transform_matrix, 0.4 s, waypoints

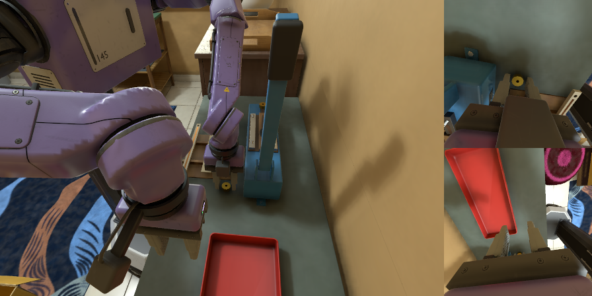R 487 -338 185, 0 0 -100, -96 -28 0, 40. L 453 -85 25, 0 0 -100, -96 -29 0, 35. Base. Camera 624 -451 524, -32 67 -67, 91 40 -4
right matrix: 0.277 -0.961 -0.004 0.487 -0.961 -0.277 0.001 -0.338 -0.002 0.003 -1.000 0.185; gripper: 0.040
left matrix: 0.291 -0.957 0.004 0.453 -0.957 -0.291 -0.001 -0.085 0.002 -0.004 -1.000 0.025; gripper: 0.035
base: 0.000 0.000 0.000

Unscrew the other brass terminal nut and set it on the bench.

left matrix: -0.228 -0.974 0.001 0.443 -0.974 0.228 -0.003 -0.031 0.003 -0.001 -1.000 0.094
